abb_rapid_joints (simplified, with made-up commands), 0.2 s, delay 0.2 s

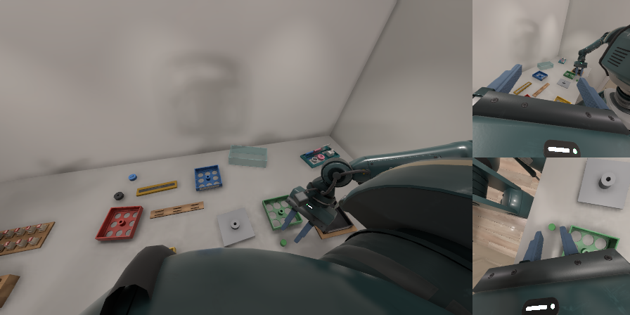R joints 50 95 -88 137 -83 50 -78, 198 -253 58, -15 49 -86, 96 29 0, 34. L joints -9 42 47 115 -46 90 -53, 318 331 331, 32 -95 -7, -95 -32 -7, 110. Torso joints 384. Base. Head -25 45. Camera 103 -34 534, 64 -30 -71, -42 -91 0
T_ROB_R: MoveAbsJ [49.6,95.3,-88.0,137.0,-83.2,50.2,-77.8], v10, fine, tool0;
T_ROB_R: g_MoveTo 34.1;
T_ROB_L: MoveAbsJ [-9.3,42.3,47.2,115.1,-46.2,90.4,-53.0], v10, fine, tool0;
T_ROB_L: g_MoveTo 110.0;
Set_torso [383.7];
Set_base [0.0,0.0,0.0];
Set_head [-25.0,44.9];

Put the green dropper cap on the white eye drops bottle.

T_ROB_R: MoveAbsJ [46.7,91.0,-90.3,135.3,-89.0,46.4,-74.6], v150, fine, tool0;
T_ROB_R: g_MoveTo 31.1;
